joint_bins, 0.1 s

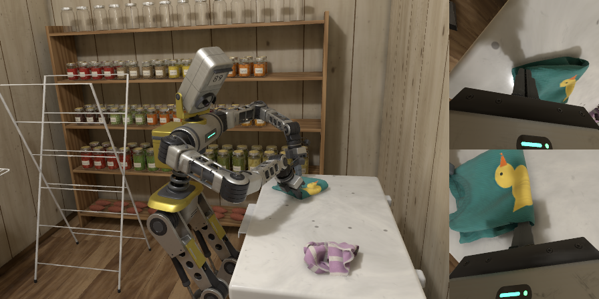R joints 74 22 -87 101 -120 58 -155, 462 65 868, 31 49 -82, 85 -53 0, 0. L joints 93 71 -101 116 -93 66 89, 424 267 884, 20 -20 -96, 66 -69 28, 2. Torso joints 368. Base. Camera 724 -1401 1535, -35 89 -30, 93 36 -4

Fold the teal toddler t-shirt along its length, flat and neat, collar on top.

128 128 128 128 128 128 128 0 129 129 129 128 130 130 128 0 128 128 128 128
